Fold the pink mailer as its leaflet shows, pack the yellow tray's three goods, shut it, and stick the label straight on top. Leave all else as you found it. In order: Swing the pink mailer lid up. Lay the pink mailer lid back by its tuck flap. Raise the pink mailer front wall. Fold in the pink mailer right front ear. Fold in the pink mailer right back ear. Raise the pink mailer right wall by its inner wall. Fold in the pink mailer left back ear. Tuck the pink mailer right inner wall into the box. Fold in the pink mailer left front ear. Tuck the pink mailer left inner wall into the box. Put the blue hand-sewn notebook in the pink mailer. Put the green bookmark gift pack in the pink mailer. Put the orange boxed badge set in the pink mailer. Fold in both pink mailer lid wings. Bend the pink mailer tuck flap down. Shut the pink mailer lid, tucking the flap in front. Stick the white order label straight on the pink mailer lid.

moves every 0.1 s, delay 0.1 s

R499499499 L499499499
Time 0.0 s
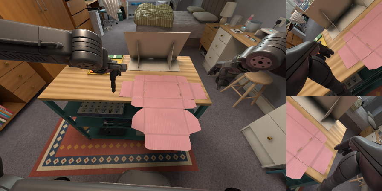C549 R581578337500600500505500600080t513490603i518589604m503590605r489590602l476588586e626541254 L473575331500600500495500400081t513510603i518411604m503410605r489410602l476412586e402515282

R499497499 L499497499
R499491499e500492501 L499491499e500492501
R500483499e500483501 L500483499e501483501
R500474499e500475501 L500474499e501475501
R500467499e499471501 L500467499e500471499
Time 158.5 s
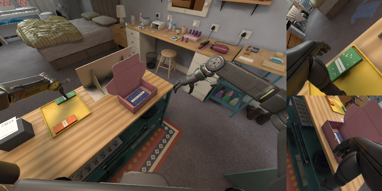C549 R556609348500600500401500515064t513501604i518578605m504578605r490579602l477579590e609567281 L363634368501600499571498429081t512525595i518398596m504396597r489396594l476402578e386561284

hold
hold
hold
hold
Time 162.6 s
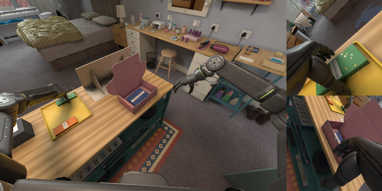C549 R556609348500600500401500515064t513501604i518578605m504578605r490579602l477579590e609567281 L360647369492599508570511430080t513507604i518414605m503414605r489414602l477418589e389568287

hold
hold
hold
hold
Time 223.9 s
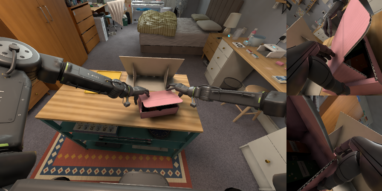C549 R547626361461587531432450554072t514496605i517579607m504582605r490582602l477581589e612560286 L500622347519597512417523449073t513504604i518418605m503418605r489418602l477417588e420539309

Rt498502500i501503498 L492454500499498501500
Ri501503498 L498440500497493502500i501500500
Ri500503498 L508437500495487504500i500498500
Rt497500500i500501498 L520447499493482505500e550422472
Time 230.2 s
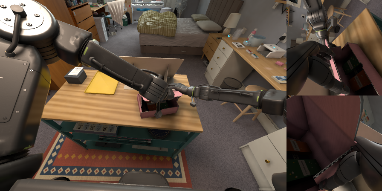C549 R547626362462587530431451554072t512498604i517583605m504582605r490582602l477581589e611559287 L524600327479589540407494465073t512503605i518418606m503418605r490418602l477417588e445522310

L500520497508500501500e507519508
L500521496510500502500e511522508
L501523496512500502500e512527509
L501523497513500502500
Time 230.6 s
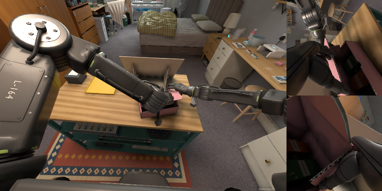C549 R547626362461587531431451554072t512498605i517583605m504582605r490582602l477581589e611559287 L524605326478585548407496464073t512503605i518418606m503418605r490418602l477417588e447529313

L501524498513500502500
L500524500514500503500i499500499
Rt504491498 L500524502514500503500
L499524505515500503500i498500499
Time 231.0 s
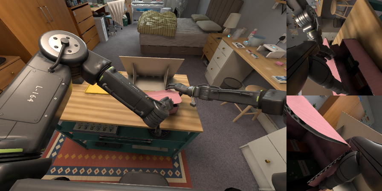C548 R547626362461587531431451554072t512498605i517583605m504582605r490582602l477581589e611559288 L524612325476576560407499464073t512503605i519418605m503418605r490418602l477417588e452538315

L499524507514500503500m501500500
R499509502500500501500t504491497 L499521507513500502500e525513499
Rt504490497 L499515506509500502500
Li497499500
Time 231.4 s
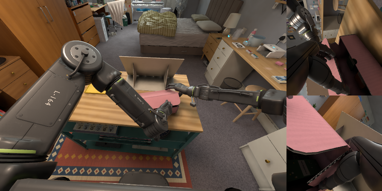C548 R547626362462587530431451554072t512498605i517583605m504582605r490582602l477581589e610560288 L524618327474565572407502464072t512503605i519419605m503419605r490418602l477417588e459544316

hold
Rt504491498 Li497498500m502499501
Rt505492498
Lm502499501
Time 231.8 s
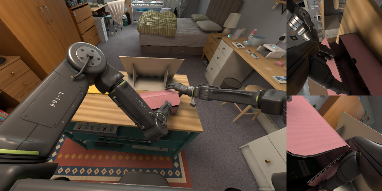C548 R547626362462587530431451553073t512497604i517583605m504582605r490582602l477581589e610559288 L524619327474562574407502464072t512503605i518419605m502419605r490418602l477417588e461544316

Rt506493498
Rt507493498 Lm503498501
Rt506494499
R499508501t504495499 Li497498499m503498500
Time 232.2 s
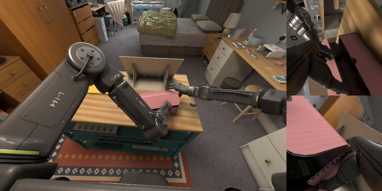C549 R547626362462587530431451553072t513497603i517583605m504582605r490582602l477581589e610560288 L524619327474562574407502464072t512503605i518419606m503419606r490418602l477417588e461544315

Rt503496499 Li497497499
hold
Rt504496499 Lm502498500
Rt504497500
hold
Rt503498500
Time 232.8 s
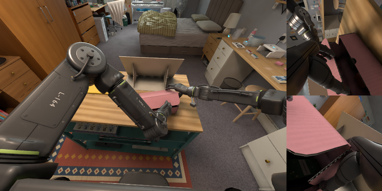C548 R547626362462587530431451553072t512498603i517583605m504582605r490582602l477581589e610560288 L524619327474562574407502464073t512503605i518418605m504418605r490418602l477417588e461544316

hold
Rt503499500
L499505506
Rt504500501 L498509511e497509501
L497514514
Rt504501501 L497516516
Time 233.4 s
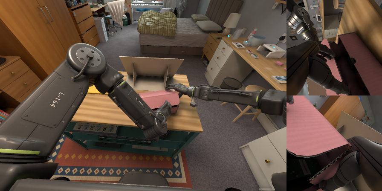C548 R547626362462587530431451553071t512499603i517583605m504582605r490582602l477581589e610560288 L523620328474562574407502465072t512503605i518418605m504418605r490418602l477417588e460545316

L496516517498499499500
L496514518496499499500i501500500m500499500
L496510516i501501501
Rt502497500 Li502502501m499498501
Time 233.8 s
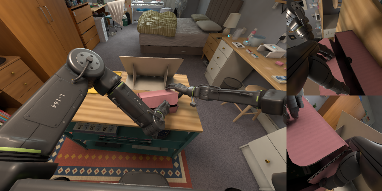C548 R547626362462587530431451554068t513502604i517583605m504582605r490582602l477581589e610559288 L522624332474564572407502464073t512503605i516416605m505419605r490418602l477417588e458549316

L500498499497500500500m499497501
Rt502494500 L503488487496500500500i501501500m498496501
L504477480493500499500m498496500e499479498
Rt501493500 L504470479490500498500e495473497
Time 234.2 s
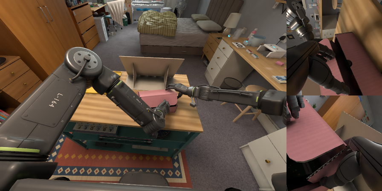C549 R547626362461587530431451553066t514503604i517583605m504582605r490582602l477581589e610560287 L523622331474566570407502464072t512503605i518418606m504418606r490418602l477417588e457548316

Rt501492500 L503465483487498496500e487471497
Rt501491499 L502462488485495493500m500501500e483473496
Rt501490499 L502463496486491489500m501502500e480480497
Rt501489498 L502468502488488486500e483485497
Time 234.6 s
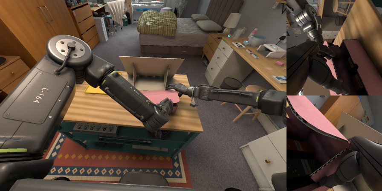C549 R547626362461587531431451553067t514503605i517583605m504582605r490582602l477581589e610560287 L524611324476576560408501461073t512503605i518418605m503416606r490418602l477417588e453540315

L501473507490485484500
Rt501488498i501499500 L500477510492484484500
L500482513493484484500
Ri501499501 L499488516493484484500
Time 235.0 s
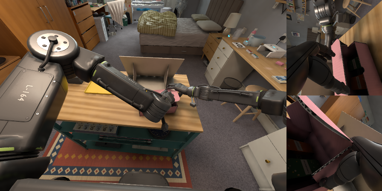C549 R547626362461587531432450553068t513502605i518583605m504582605r490582602l477581589e610560287 L525602325481586547417511446073t512503605i518418605m504417606r490418602l477417588e447537315

Rt501488498 L499494519493484484500e491503500
Ri500499501 L499498521493484484500e494498499
Rt501487498 L499501522493484484500e496493498
Ri500498500 L498503522493484484500e495498499
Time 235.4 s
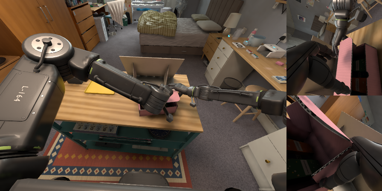C549 R547626362461587531432450553069t513501605i518582606m504582605r490582602l477581589e611560287 L525600330489592538431520431073t512503605i518418605m504417606r490418602l477417588e444539315

L498505521493484484500e492507501
Rt501486497 L498508520493484484500e492513502
L499510518493483484500e494516502
Rt501485496i500499500 L499513517493484484500
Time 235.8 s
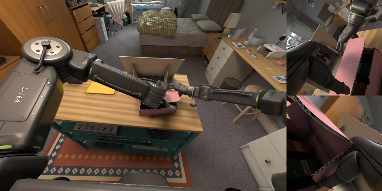C549 R547626362461587531432450553068t513501605i518582606m504582605r490582602l477581589e611560287 L525601336500596529448525418073t512503605i518418605m504417606r490418602l477417588e441541315

Rt501485496 L500511513494487487500
Rt501484496
hold
Rt502485497
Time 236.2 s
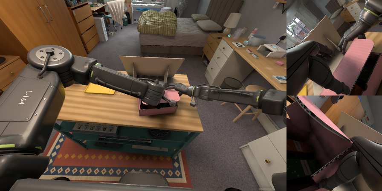C549 R547626362461587531432450553069t513500604i518582605m504582605r490582602l477581589e611559287 L525603340510597524463526411073t512503605i518418605m504417606r490418602l477417588e440546315

hold
hold
R501509501 L496507508500503500500
R501510500t501486496 L494512513500505500500
Rt501485496i500500499 L494520514
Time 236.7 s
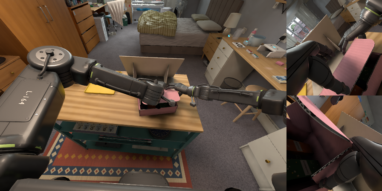C549 R547626362461587531432450553069t513500605i518581605m504582605r490582602l477581589e611560287 L524604341510597524463526411073t512503605i518418605m504417606r490418602l477417588e439546316

L496525511
Rt503486497 L498528509
Rt503486497i500500501 L499530509e501515501
L499529512e502513501
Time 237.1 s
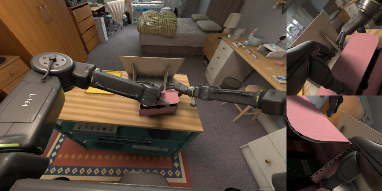C549 R547626362461587531431451553068t512501604i518582604m504582605r490582602l477581589e611560287 L523611344511597523460526412074t513504605i518418605m504417606r490418602l477417588e437551316

L499528515e502512500
L498524520e500511500
Rt503487497 L497521522t498496500e501508500
Rt503487496 L498515518e500504500
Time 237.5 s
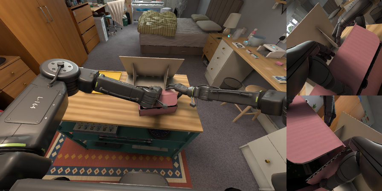C549 R547626362461587531431451553068t513501604i517582606m504582605r490582602l477581589e611560287 L523619348511597523460526412077t514507604i518418605m504417606r490418602l477417588e438556316

Rt503486496 Lt497493501e500501500
Lt496493501
L499503504t496492501
Lt496492501
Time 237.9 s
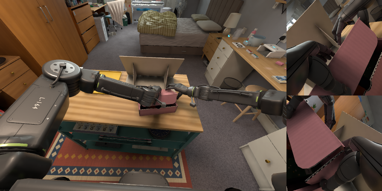C549 R547626362461587531431451553069t513501603i517582606m504582605r490582602l477581589e611560287 L522621351511597523460526412076t514507604i518418605m504417606r490418602l477417588e439557316

Rt502486498 Lt496492501
Lt497492501
Lt497492501
hold
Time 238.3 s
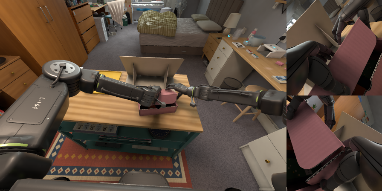C549 R547626362461587531431450553069t513500603i517582606m504582605r490582602l477581589e611560287 L522621351511597523460526412074t513504604i518418605m504417606r490418602l477417588e438557316

Lt497492501
hold
Lt497493501
Li499501500
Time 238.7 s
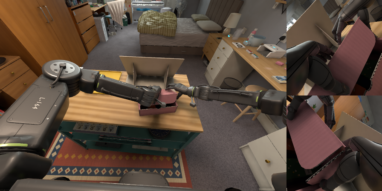C549 R547626362461587531431450553069t513500603i517582606m504582605r490582602l477581589e611560287 L522621351511597523460526412073t512503604i518417605m504417606r490418602l477417588e438557316

hold
Li499502500
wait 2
Li500501500
Lt498495501
hold
Li501502501
hold
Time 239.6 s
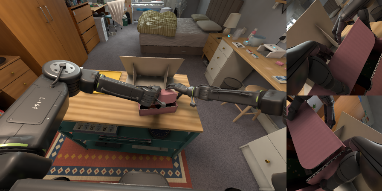C549 R547626362461587531431450553069t513500603i517582606m504582605r490582602l477581589e611560287 L522621351511597523460526412072t512503605i517418605m504417606r490418602l477417588e438557316

hold
Lt498496501
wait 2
Lt498496500
hold
Li500501500
Lt499496500
hold
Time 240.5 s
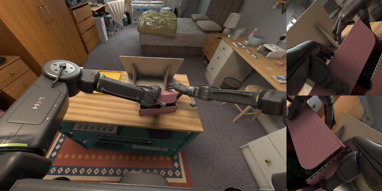C549 R547626362461587531431451553069t513500603i517582606m504582605r490582602l477581589e611560287 L522621351511597524460526412073t512503605i518418605m504417606r490418602l477417588e438557316

hold
hold
Li500501500
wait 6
Lt498497501
hold
hold
hold
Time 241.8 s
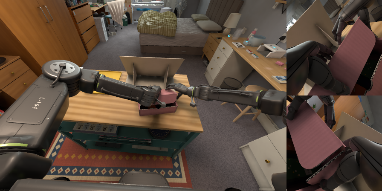C549 R547626362461587531431451553069t513500603i517582606m504582605r490582602l477581589e611560287 L522621351511597524460526412073t513503605i518418605m504417606r490418602l477417588e438557316

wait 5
Lt498496500
hold
hold
Li499501501
Lt498497500
hold
hold
Li500501500
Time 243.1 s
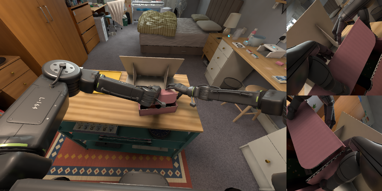C549 R547626362461587531431450553069t513500603i517582606m504582605r490582602l477581589e611560287 L522621351511597524460526412073t513504604i517418606m504417606r490418602l477417588e438557316

hold
Li501501500
hold
Li501501500
Lt498496501
hold
Li500502500
hold
hold
Li500501500
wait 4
Lt498495501
hold
hold
hold
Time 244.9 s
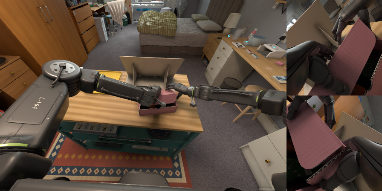C549 R547626362461587531431451553069t513500603i517582606m504582605r490582602l477581589e611560287 L522621351511597523460526412073t513503605i518418605m504417606r490418602l477417588e438557316

hold
Lt498496500
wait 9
L500508502500501500500
L501514501
L501517498i500501501
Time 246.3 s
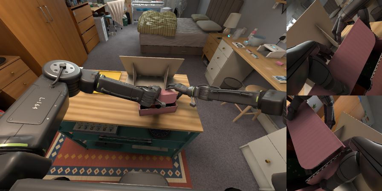C549 R547626362461587531431451553069t513500603i517582606m504582605r490582602l477581589e611560287 L522622351511597524460526412073t513503604i518418605m504417606r490418602l477417588e438557316

L501517495500501500500t498496501
L501515492
L502512490i501504501
L502509488i501505501
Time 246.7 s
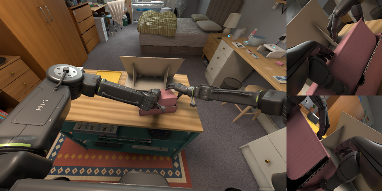C549 R547626362461587531431451553069t512500603i517582606m504582605r490582602l477581589e611560287 L522626349511596524460527413075t513504605i517415605m504417606r490418602l477417588e439560316

L503509488i501506501m500502499
Rt502487497 L502513490i501507501
L502518495t501501500i501507502m500503500
L501520498t501503499i501507501
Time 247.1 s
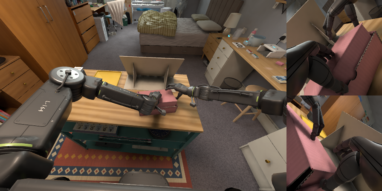C549 R547626362461587530431451553069t513500603i517582606m504582605r490582602l477581589e611560287 L523628345511596524459527413071t511500605i517416605m503417605r490418602l477417588e439563315

L500519500t502503499
L500516501e502506499
L500514501e502501500
Lt500501500e502501500
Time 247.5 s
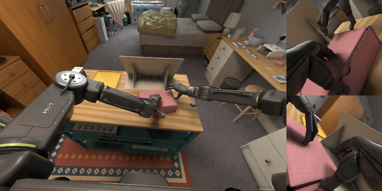C549 R547626362461587531431451553069t513500603i517582606m504582605r490582602l477581589e611560287 L523634344511596524459527413071t513503604i518420606m504418605r490418602l477417588e439567315

hold
Li500501500
Li500500501
Li500499500
hold
Li500499500
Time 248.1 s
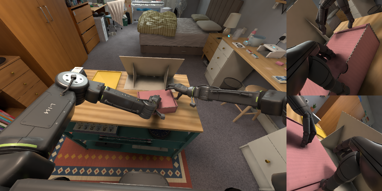C549 R547626362461587531431451553069t513500603i517582606m504582605r490582602l477581589e611560287 L523635344511596524459527413072t513504604i518420606m503418605r490418602l477417588e440567315

Li499499500
Li499499500m500502501
Li499498499
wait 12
Lm500503500
hold
hold
Li501500500
hold
hold
hold
hold
hold
hold
Lm500503501
hold
hold
hold
Lm501503501
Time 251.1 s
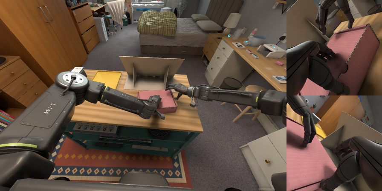C549 R547626362461587531431451553069t513500603i517582606m504582605r490582602l477581589e611560287 L523635344511596524459527413073t513504604i518418605m504418606r490418602l477417588e440567315

hold
hold
hold
hold
Lm500503500
hold
hold
hold
hold
hold
hold
hold
hold
hold
hold
hold
hold
hold
hold
hold
hold
hold
hold
hold
hold
hold
hold
hold
Lm500503500
hold
hold
hold
hold
Lm500503501
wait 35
R504492503499498499500t500485499i500495500m500494500r500495500l500495502 L495482499499501499500
R507477505498496496500t500493502i500490500m500489500r500489500l500489503 L490462496501503498500e478472500
R504473507496493492500t499496501i500489500m500488500r500488500l500488502 L487455493504507493500m500501500
R497477507495490489500t500508502i500490500m500488500r500488500l500488500 L486463490507511489500m500498499
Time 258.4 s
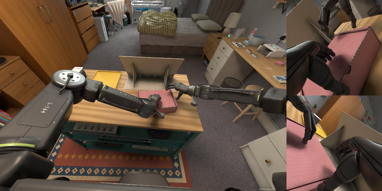C549 R548624362462588529430452553074t513490603i517577606m504577605r490577602l477576591e610556287 L522630343512596524458527413072t513504604i518418605m503420606r490418602l477417588e437564315

R492486508493487486500t500509501i500489500m500488500r500488500e476459517 L487475489509514486500
R490492510493486484500t500510500i500490500m500493500r500495500l499499499e471465519 L488482491511515485500
R490495510492486483500t500510500i500495500m500495500r500495500l499498500e469470519 L490487492511516484500m500499500
R489497510492486483500t500510500i500496500m500497500r500497500e466473518 L491489492511516484500
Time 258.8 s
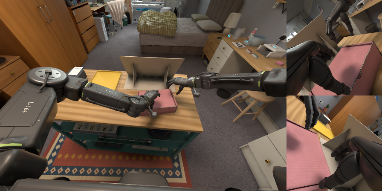C549 R547618364471594519418465545050t513500605i517563606m504563605r490563602l477564592e603544294 L518619340528591530452541422073t513504604i518418605m503419605r490418602l477417588e425561312

R489496509492486484500t500511500e467478516 L491489491511516484500
R488496509492487484500t500510500e467483515 L490489491512516484500
R488496509493487484500t500501500e468487514 L490490491512516483500
R489497509493487484500t500506499i500497499m500498499e470491512 L491491492511516484500
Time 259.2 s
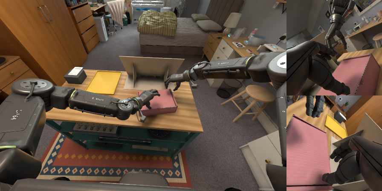C549 R544616365486599507407484533034t513513605i517560606m504560605r490560602l477562592e591538300 L516615337549580534448558437073t513504604i518418605m503418605r490418602l477417588e412568305

R492498507495491488500t500504500i500501500m499500500 L493495495508512489500
R496500505497495493500t500507499i500498499m500499500
Rt501512498i500495499m500498500 L498501500
Rt500501500i500501500m500501500
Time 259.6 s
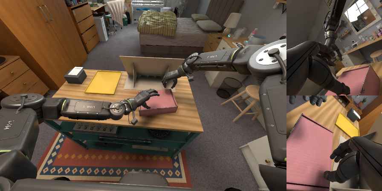C549 R541615367500600500403500523029t513518605i517559605m503559605r490560602l477562592e582538304 L515611335564569534449571451073t513504604i518418605m503418605r490418602l477417588e405576298

hold
hold
hold
Lt500501500i500498500m500499500r500506500l500501501
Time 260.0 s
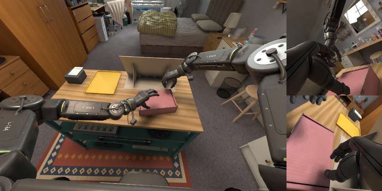C549 R541615367500600500403500523028t513519604i517559605m503560605r490560602l477562592e581538304 L514611335564569534449571452073t513504604i518418605m503418605r490418602l477417588e404577298

Lt500504500i501495500m501496501r500526494l501514504
Lt500506499i502494499m502494500r501543476l505541496
Lt500505499m502494500r502540458l506549474
Lt500503499r502522463l504533458
